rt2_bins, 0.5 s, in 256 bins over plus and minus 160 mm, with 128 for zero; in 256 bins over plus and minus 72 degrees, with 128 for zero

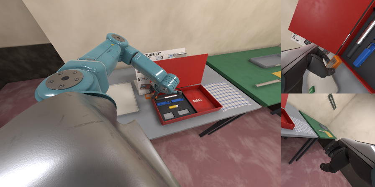R 540 -251 174, 34 3 -94, 94 9 34, 37, tips 15 21 124, 21 73 125, 4 73 125. L 379 359 111, -22 10 -97, -41 -91 0, 13, tips 16 -27 124, 16 -66 125, 6 -45 63. Base. Head 57 49. Camera 104 65 580, 36 55 -75, 84 -54 0

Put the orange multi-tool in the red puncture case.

0 128 128 128 128 128 128 156 128 128 128 128 128 128 128 128 128 187 56 135 127 128 133 255 128 128 128 128 128 128 128 128 128 128 128 128 128 128
